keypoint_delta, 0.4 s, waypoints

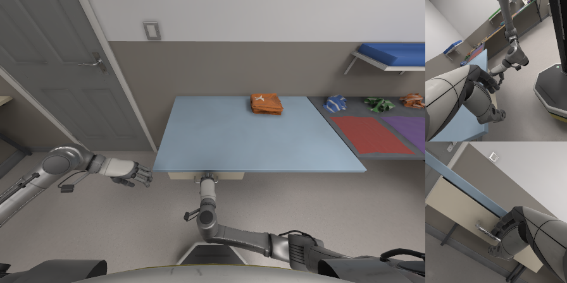R -34 697 336, 0 81 59, 0 -59 81, 26, tips 15 30 134, 25 72 136, 7 71 135, -11 71 132. L -290 531 250, 18 98 2, -98 18 -9, 50, tips 13 -18 134, 25 -84 135, 6 -84 135, -12 -84 131. Base. Head 0 48. Camera 1383, 0 74 67, 100 0 0

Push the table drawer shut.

R501490492500503496500498503t500500500i501501500m501507501r500500500 L500500500505499501496501500t500500500r500500500 B500500500
